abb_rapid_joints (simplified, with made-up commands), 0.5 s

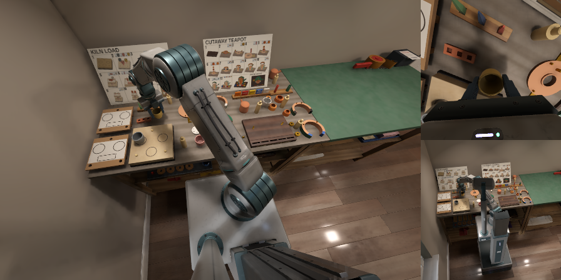R joints -32 45 3 79 -2 56 5, 562 339 904, 0 0 -100, 51 -86 0, 51. Torso joints 498. Base. Camera -9 139 1493, 51 -9 -86, -17 -99 0
MoveAbsJ [-32.3,44.7,2.7,79.3,-2.1,56.1,4.9], v10, fine, tool0;
g_MoveTo 50.8;
Set_torso [497.7];
Set_base [0.0,0.0,0.0];

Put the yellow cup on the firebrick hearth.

MoveAbsJ [-37.1,29.0,3.6,102.6,-2.1,48.5,11.0], v300, fine, tool0;
g_MoveTo 46.8;
